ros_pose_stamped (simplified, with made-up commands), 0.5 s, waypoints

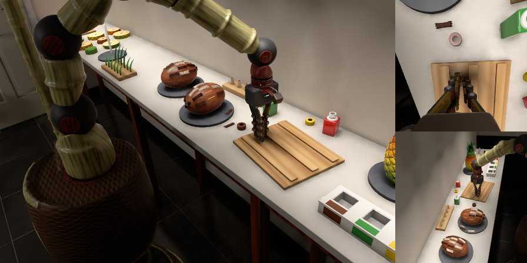R 562 -182 885, 0 0 -100, 100 0 0, 6. Base. Camera 40 -921 1510, 31 77 -55, 89 -44 -11
pose: {position: {x: 0.5618, y: -0.1817, z: 0.8851}, orientation: {x: -0.706, y: -0.708, z: 0.000, w: 0.001}}
gripper: {position: 0.0060}
base: {forward: 0.0000, left: 0.0000, turn_left: 0.000}

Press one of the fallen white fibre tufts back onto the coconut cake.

pose: {position: {x: 0.5573, y: -0.1818, z: 0.8991}, orientation: {x: -0.706, y: -0.708, z: -0.002, w: -0.003}}
gripper: {position: 0.0191}
base: {forward: 0.0001, left: 0.0005, turn_left: 0.000}
